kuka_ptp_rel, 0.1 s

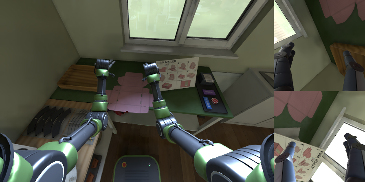R joints -15 30 92 -23 -100 -19, 761 -106 250, 86 8 -50, 39 54 75, 126, tips 0 -75 146, 12 74 147, -12 74 147. L joints 0 34 85 -17 -93 -29, 807 241 250, 86 -7 -50, -39 53 -75, 126, tips 0 75 145, 12 -74 147, -12 -74 147. Torso joints 592. Base. Head 0 52. Camera 110 1 831, 61 0 -79, 0 -100 0

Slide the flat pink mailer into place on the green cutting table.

L: PTP_REL {A1 -0.04, A2 0.03, A3 0.01, A4 -0.02, A5 -0.05, A6 0.02}
SET_torso({t1 -9.1})
